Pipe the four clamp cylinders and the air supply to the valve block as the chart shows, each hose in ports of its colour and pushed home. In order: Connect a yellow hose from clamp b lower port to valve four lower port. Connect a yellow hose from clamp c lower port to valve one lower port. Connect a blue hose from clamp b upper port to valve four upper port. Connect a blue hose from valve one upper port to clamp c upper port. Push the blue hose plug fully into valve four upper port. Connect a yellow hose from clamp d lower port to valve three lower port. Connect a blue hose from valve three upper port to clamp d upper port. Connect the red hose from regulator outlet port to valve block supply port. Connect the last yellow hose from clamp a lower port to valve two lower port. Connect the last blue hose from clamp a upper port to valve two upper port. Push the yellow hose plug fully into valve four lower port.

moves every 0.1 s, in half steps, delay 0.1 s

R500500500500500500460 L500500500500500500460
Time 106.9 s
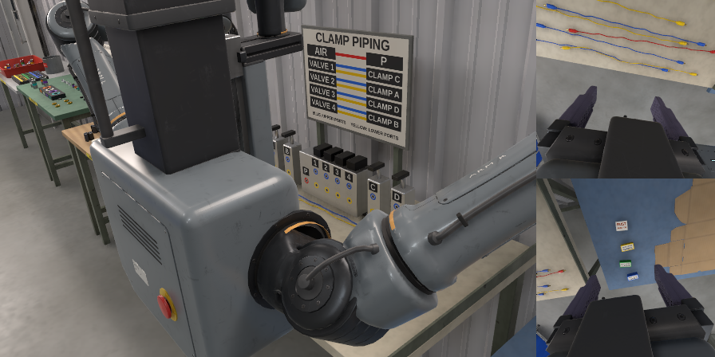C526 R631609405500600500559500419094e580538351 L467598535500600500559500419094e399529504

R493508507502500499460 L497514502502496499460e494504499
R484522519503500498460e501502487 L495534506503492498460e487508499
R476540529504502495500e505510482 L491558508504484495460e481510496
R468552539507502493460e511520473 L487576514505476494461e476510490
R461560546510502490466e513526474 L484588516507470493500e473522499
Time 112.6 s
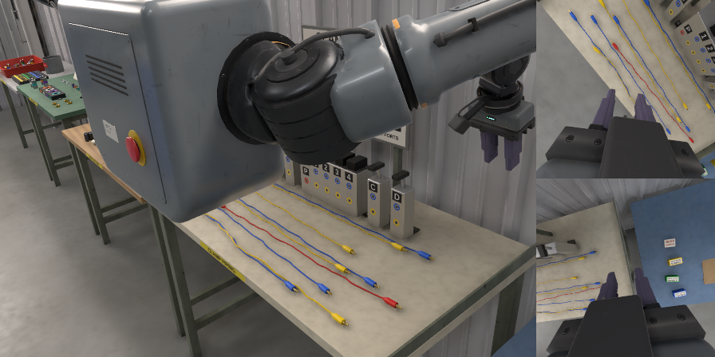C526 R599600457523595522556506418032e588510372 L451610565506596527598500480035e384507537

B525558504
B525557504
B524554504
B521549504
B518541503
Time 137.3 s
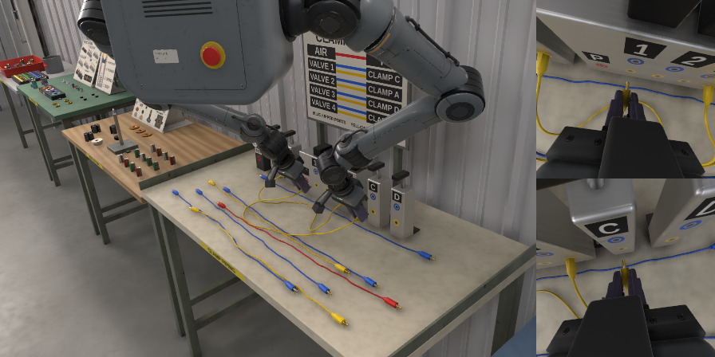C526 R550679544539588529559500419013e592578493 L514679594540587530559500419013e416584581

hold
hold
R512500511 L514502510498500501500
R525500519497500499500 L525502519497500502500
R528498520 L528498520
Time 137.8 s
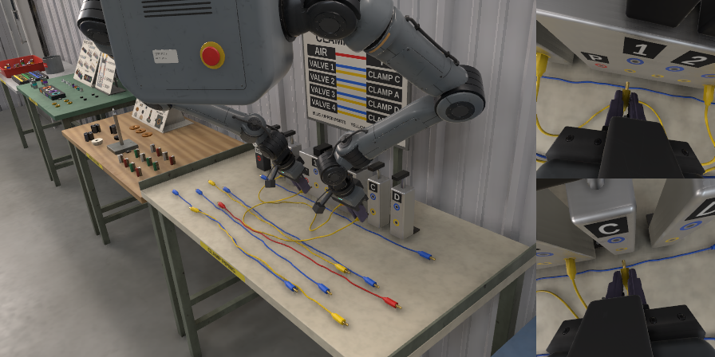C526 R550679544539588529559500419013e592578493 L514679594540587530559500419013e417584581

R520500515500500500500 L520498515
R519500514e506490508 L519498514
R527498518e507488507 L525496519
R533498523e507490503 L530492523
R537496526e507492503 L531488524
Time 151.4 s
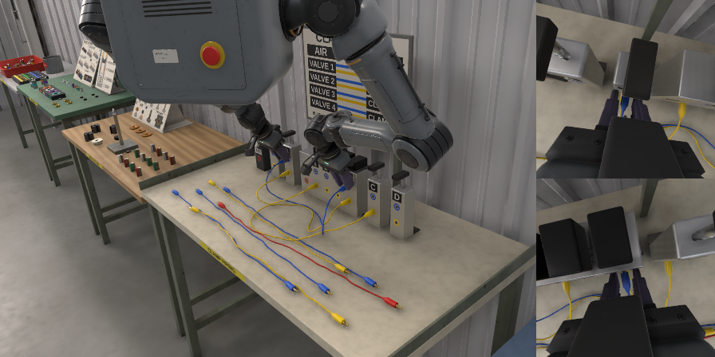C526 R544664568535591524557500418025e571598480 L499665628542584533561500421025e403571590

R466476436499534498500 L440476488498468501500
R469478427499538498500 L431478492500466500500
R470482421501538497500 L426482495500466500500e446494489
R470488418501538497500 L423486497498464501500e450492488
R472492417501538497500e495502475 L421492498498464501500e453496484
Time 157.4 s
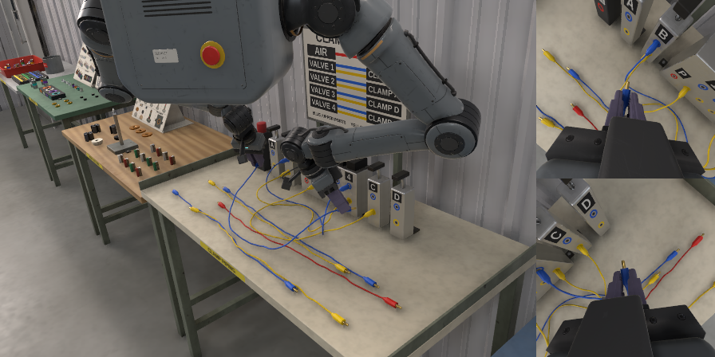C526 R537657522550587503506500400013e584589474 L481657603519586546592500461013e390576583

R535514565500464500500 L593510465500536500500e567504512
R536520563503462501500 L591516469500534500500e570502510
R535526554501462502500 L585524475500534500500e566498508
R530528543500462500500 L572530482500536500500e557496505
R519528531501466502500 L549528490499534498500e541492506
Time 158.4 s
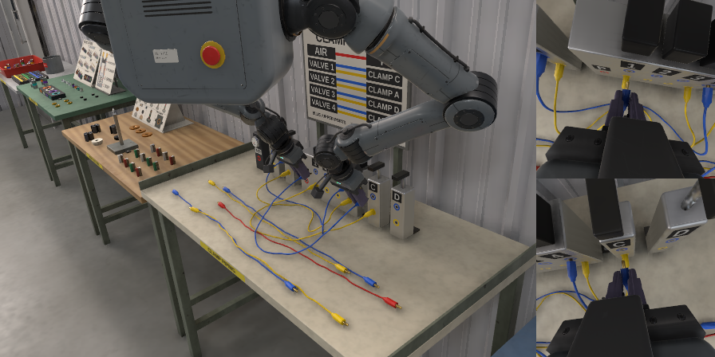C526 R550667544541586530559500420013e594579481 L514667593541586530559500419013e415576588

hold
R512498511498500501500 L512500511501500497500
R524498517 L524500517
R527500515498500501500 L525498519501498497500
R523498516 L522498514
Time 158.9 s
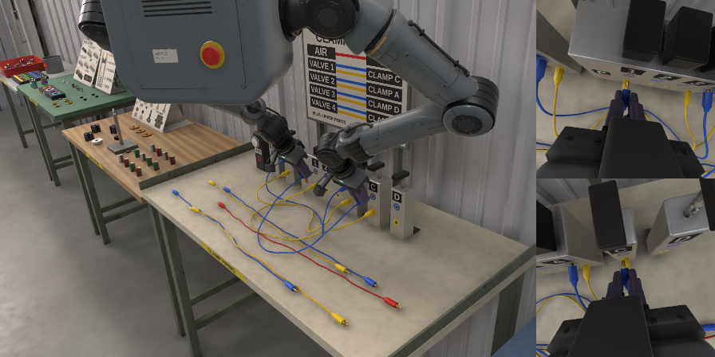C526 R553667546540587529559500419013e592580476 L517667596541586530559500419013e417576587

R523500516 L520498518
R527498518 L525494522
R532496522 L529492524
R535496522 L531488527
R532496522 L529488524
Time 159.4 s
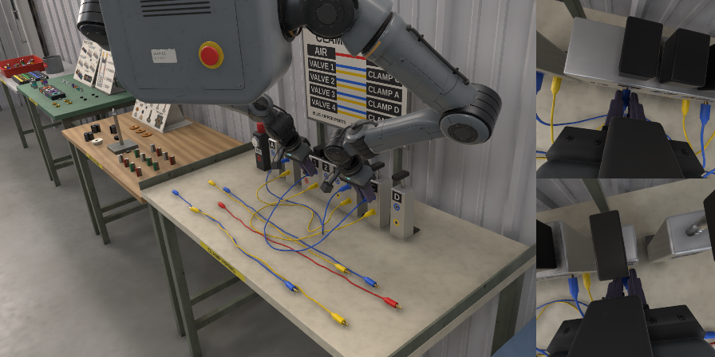C526 R557667549538588528560500420013e591582471 L521667598541587529559499419013e422576587

R527494518 L525488522
R518496512 L515492514e499494506
R509498506 L507496507
R508498504 L506496505
R508498504
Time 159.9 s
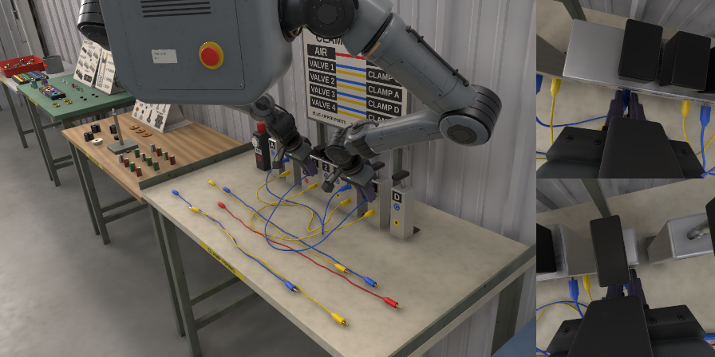C526 R557667549539588528559500420013e591582472 L521667599541587529559499419013e422575587

L506496505503500498500
R508496504
R508496504502502499514 L507496507502500499514
R508496504502502499512 L506496505502500499512
hold
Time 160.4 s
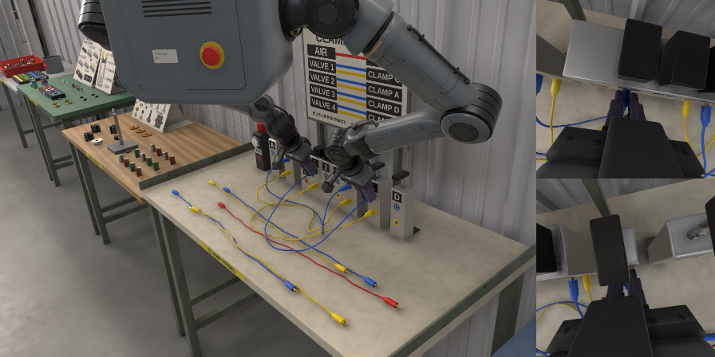C526 R557667549539588529559500419013e591582472 L521667599541586530559500419013e422575587

hold
hold
hold
R501498504 L500498500
R497496502 L489488498500494500500
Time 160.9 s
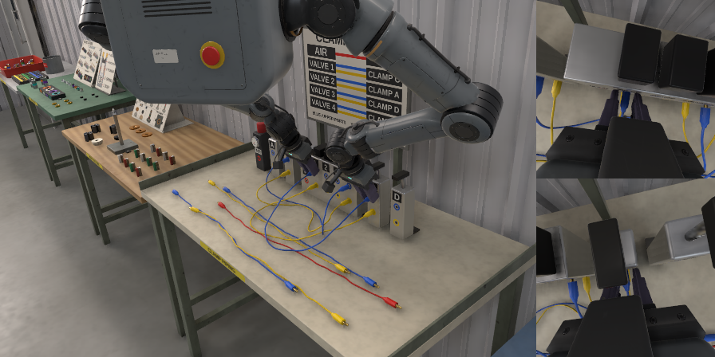C526 R558667549539587529559500419024e591581472 L522666599541586530559500419025e422575587

R492494498 L471478496500486500500
R484490494 L451474500500476500500
R480488492 L437474504500468500500
R477488494 L425476511500464500500e442504496
R475488495 L418480518500462500500e441502495
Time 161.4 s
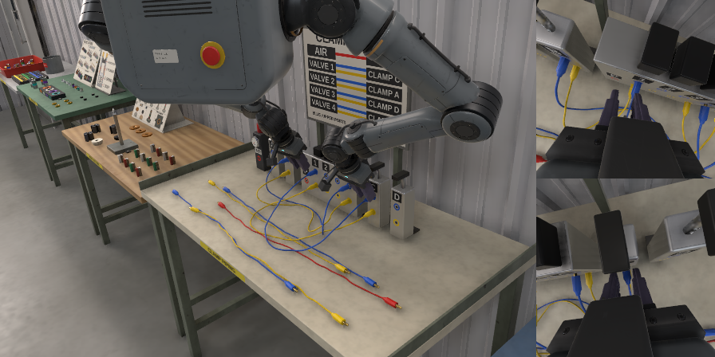C526 R555665548540587529559500419025e591581473 L512661599536586537572500431025e412576587

R474488501 L415484525500464500500e442506489
R475488505 L417488528500464500500e444508485
R474488508 L417490531500462500500e447508483
R476488511 L417492531498464501500e451506482
R479490515 L417496531498464501500
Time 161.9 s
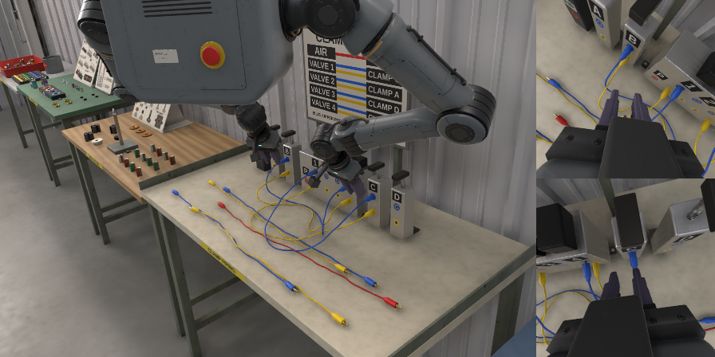C526 R548661549540587529559500419025e589583475 L489656606521586547592499460025e396578584

R478492518 L416498533501464502500
R479494519 L418498532501464502500
R480494521501500497500 L419498534500464500500e465508478
R481494522 L419502534500464500500e469506480
R485494525 L418502537500462500500e472508478
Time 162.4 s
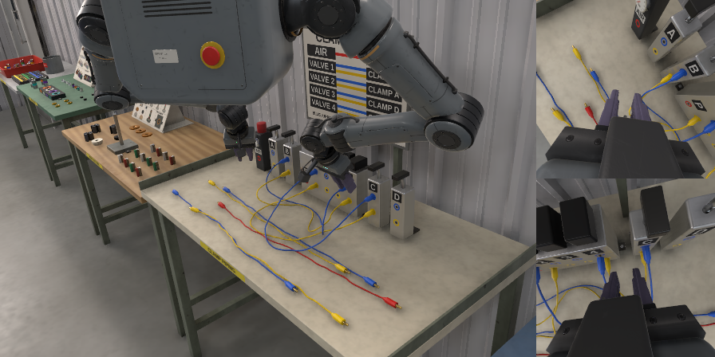C526 R542659554540587529559500419025e585588479 L466655614504586551600499493025e384580578

R487498523 L417504535498462501500e477508477
R487500523 L419506534498464501500e481506479
R489500527 L420508536500464500500e482508481
R492502527 L420510536500464500500e484518470
R497506524 L428512533500464500500e492530460
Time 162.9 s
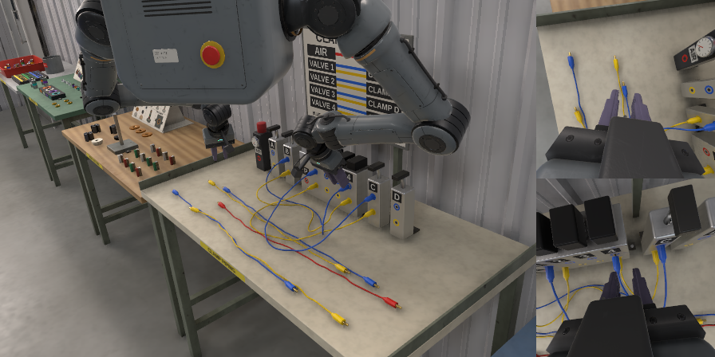C526 R539658561541587529559500419025e580592483 L443657624486587548596499528025e377581573

R502508520 L438516526500464500500e502528464
R507508514 L455518519501466502500e512526475
R507506510 L470516513501472502500e517524479
L486512505500484500500
hold
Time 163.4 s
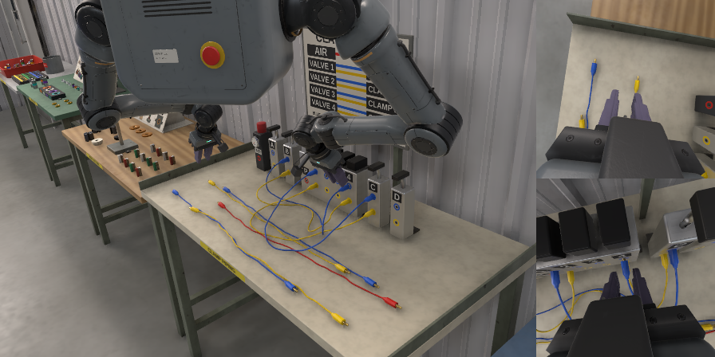C526 R539660565541587529559499419025e578593485 L428661631471587541582500557025e378589564

hold
R501500502
hold
hold
R512518506500498500500
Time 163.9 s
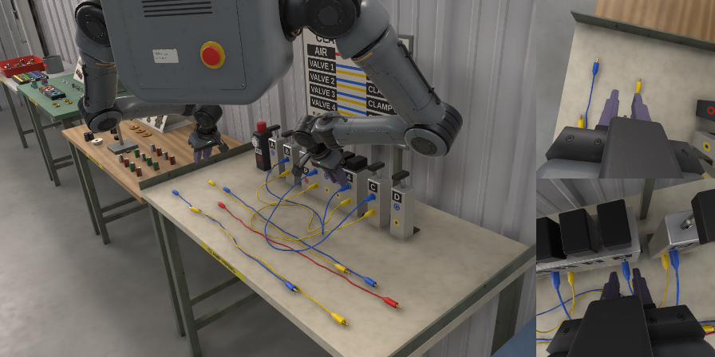C526 R539660566541587529559500419025e578593486 L428661631471587540581500559025e378589564

R522534514
R518530512 L500500500
R505520504501500502500
hold
R500502500
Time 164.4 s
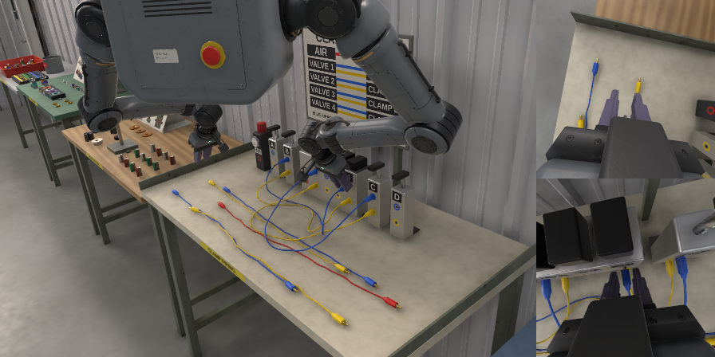C526 R542667568540587530559500420025e578593487 L428661631471587541581500559025e378589564

hold
R500500500500500500475
hold
hold
hold
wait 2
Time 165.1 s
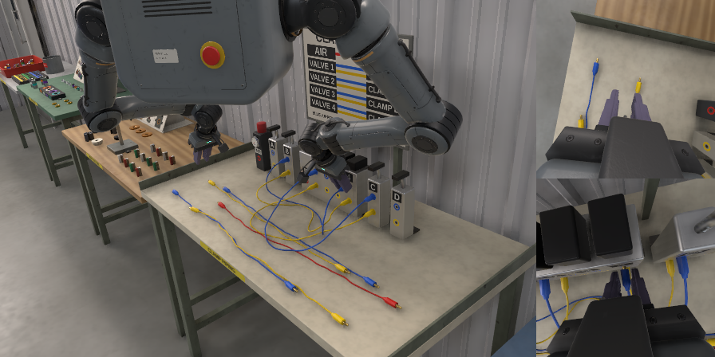C526 R542667568540587530559500420014e578593487 L428661631471587541581500559025e378589564

hold
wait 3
R506500505
R514498510
R525496515
R530496518
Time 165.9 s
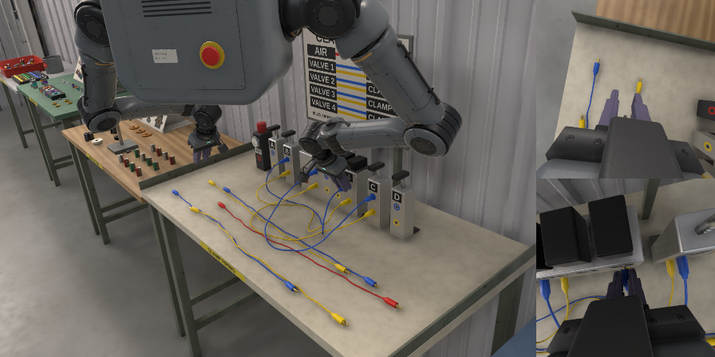C526 R543667568539587529560500420013e578593486 L427661631471587540581500559025e378589564

R530496518502502496500
R523496513
R513498508
R504498502
R501500502
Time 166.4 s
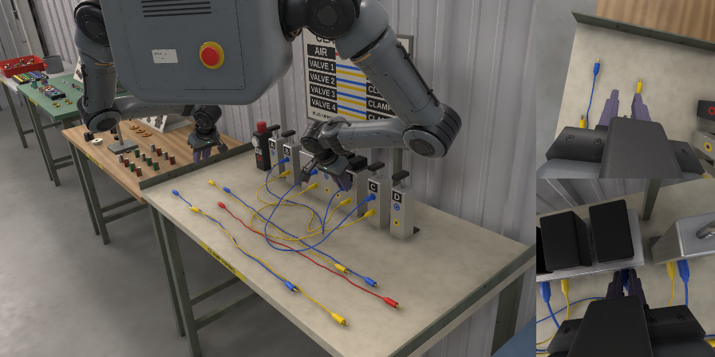C526 R544667569539587529560500420013e577594485 L427661631471587540581500559025e378589564

hold
hold
R503498501500500500515
R503498501500500500512
hold
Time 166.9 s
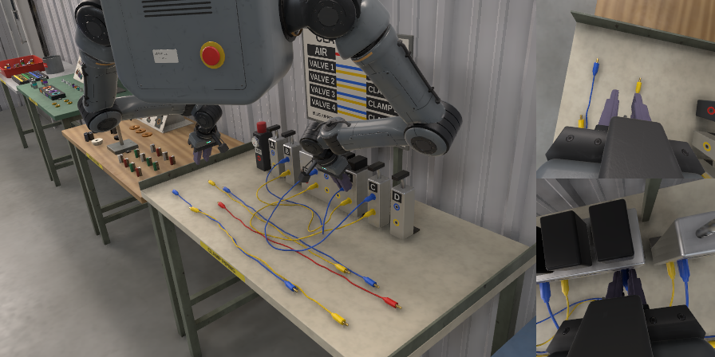C526 R544667569540587530559500420013e578593487 L428661631471587541581500559025e378589564

hold
hold
R500500500
R499498498500502500500
R492490491500506500500 L501500504
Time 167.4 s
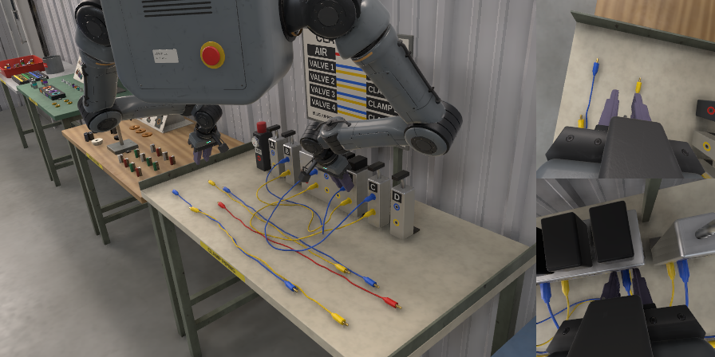C526 R544667569540587530559500419025e578593486 L428661631471587541581500559025e378589564

R483482483500512500500 L503502508
R480476470500524500500 L504506509
R479474459499532498500 L504512509500502500500
R478476447499534498500 L504514512
R478478440500536500500 L502516513
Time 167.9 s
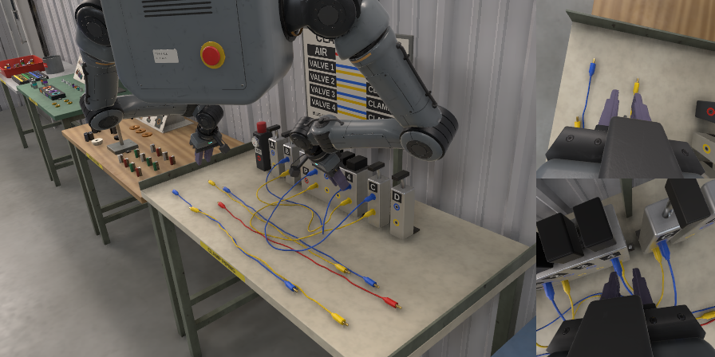C526 R539661561546587521542500409025e575595485 L428663633471587541581500558025e379588565

R482482435500538500500 L505516511500502500500
R484488431500536500500 L505516511
R486494430500536500500 L504518512500502500500
R488498430499536498500 L504518512
R490502429499536498500 L504516512
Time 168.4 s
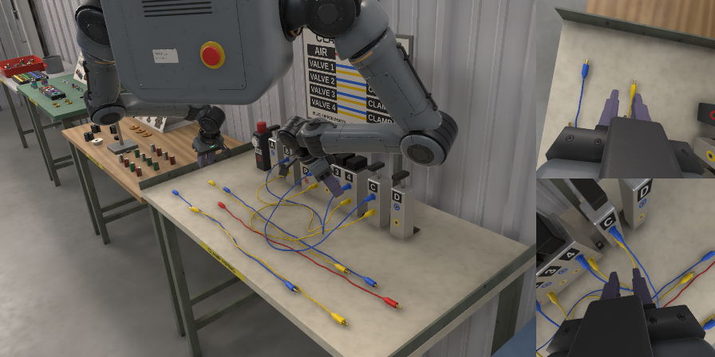C526 R534657542550587504508500400025e574596481 L429668637471587541582500557025e381587569

R490504429500536500500 L504516512500502500500
R491510431500536500500 L505518511
R491516431499536498500 L504518509
R492520432500536500500 L504518509502502499500
R493524434500536500500 L505518511
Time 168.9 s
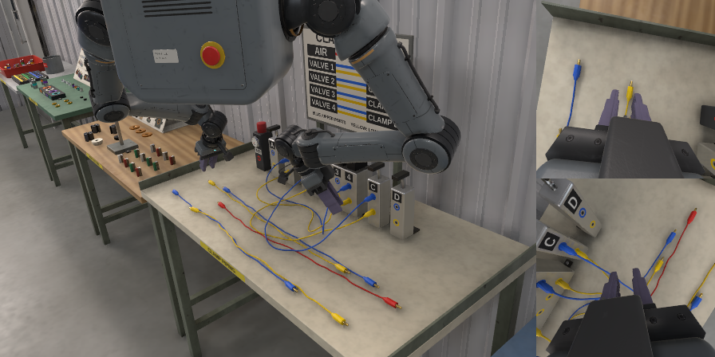C526 R532660523549586487474500403025e573597474 L430673640472587541583500556025e383586571

R495530436500536500500 L504518509500502500500
R494538441500534500500 L504518509
R495546447500534500500 L502518511500502500500
R495552457500536500500 L502518511
R496554469500536500500 L501516509
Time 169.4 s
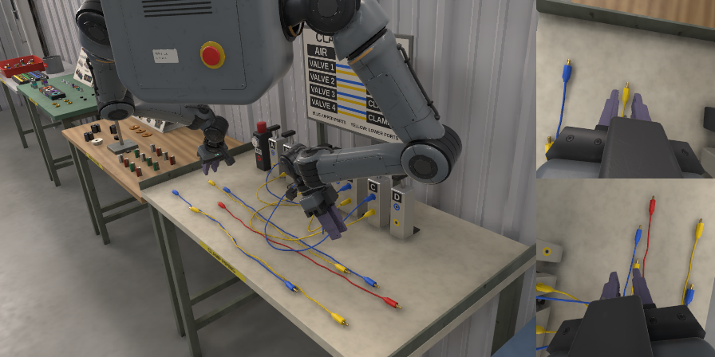C526 R530670507542586472443500418025e570597464 L431678643472586542584500555025e387586573

R495550479500534500500 L503514508500502500500
R498540487500532500500 L502512506
R498528494500528500500 L501508502
R499514498500516500500 L502504499
L500502500
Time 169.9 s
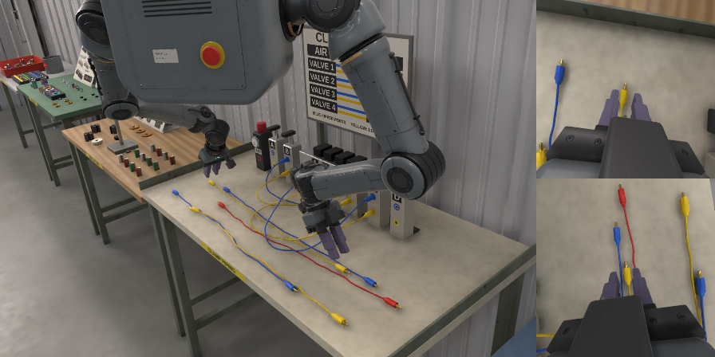C526 R529681503531586460421500438025e560601457 L432681644473586542584500554025e389586574

hold
hold
R502520499501500502500 L500520500499498498500
R503538498 L499538498
R501538497 L499538498500498500500e522504504
R500528500 L500528500e521502505
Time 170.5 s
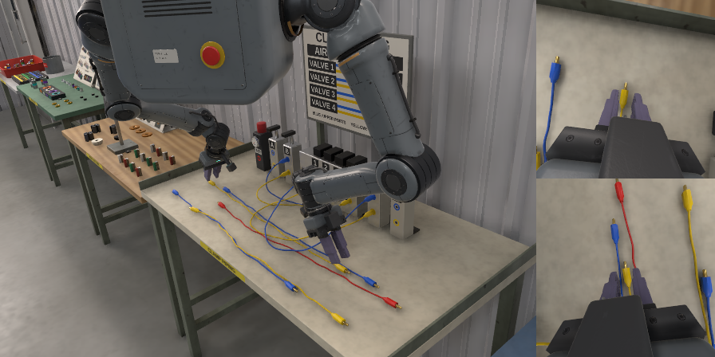C526 R530686502530587460421500439025e556602456 L432686644473587541584500555025e392587574

R499518503 L501516502
R500510500 L500510500
hold
hold
hold
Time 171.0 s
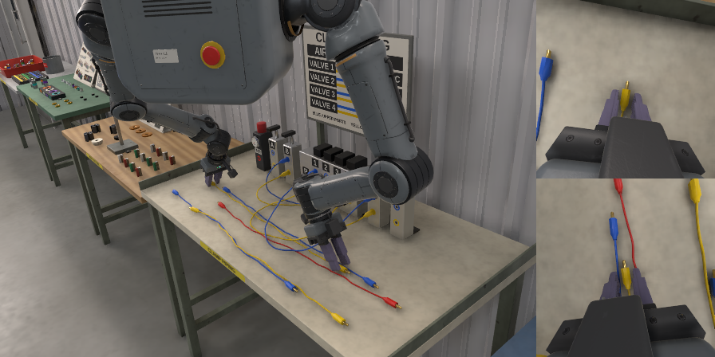C526 R530690502531587461421500439025e554603457 L432690644472587541583500555025e395587575

R500504500500500500475 L499500498500500500475
hold
hold
hold
hold
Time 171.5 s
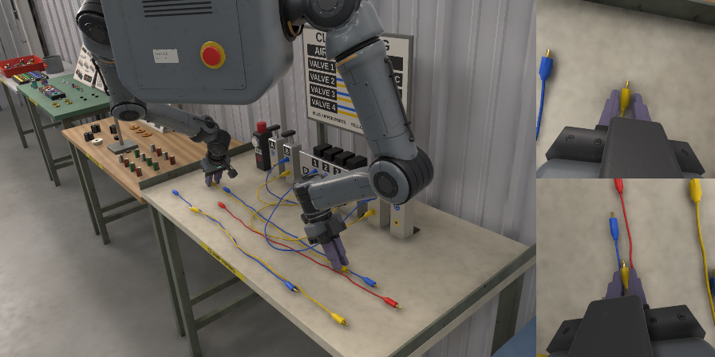C526 R530690503531587461421500439013e554603457 L432690644473587541583500555023e395587575

hold
hold
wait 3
R499492498501494502500 L502476499500506500500
R500478500501488502500 L507452495500512500500
R501464502500478500500 L517434486500520500500
